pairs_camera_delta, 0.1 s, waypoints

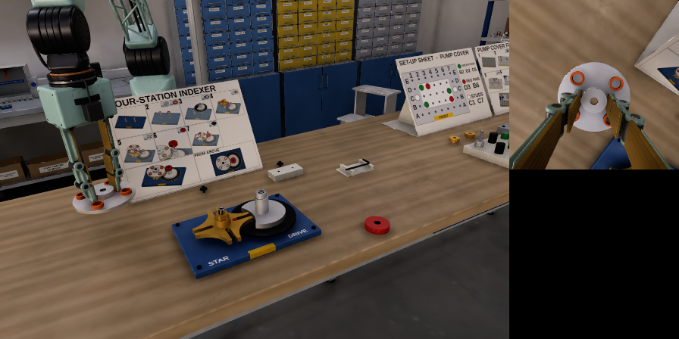R -356 38 828, 5 90 44, 63 -37 68, 47. Camera 494, -6 -90 -43

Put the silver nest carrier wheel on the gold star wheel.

position x=+61 y=-9 z=-47 rotation rx=-0.6 ry=+1.2 rz=-0.4 grip=-12
